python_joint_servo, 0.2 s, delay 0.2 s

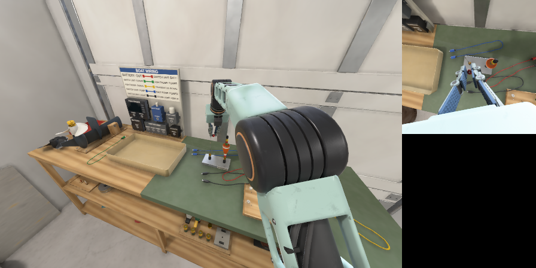R joints -60 34 -22 65 12 57 -1, 518 498 250, 34 28 -90, 64 -76 1, 14. Torso joints 277. Camera -8 188 616, 68 51 -53, 60 -80 0
arm.servo_j([-1.041, 0.596, -0.384, 1.138, 0.209, 0.990, -0.010])
arm.gripper.move(0.014)
torso.move(0.277)

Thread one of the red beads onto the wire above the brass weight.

arm.servo_j([-0.976, 0.770, -0.362, 0.831, 0.234, 1.111, 0.008])
arm.gripper.move(0.009)
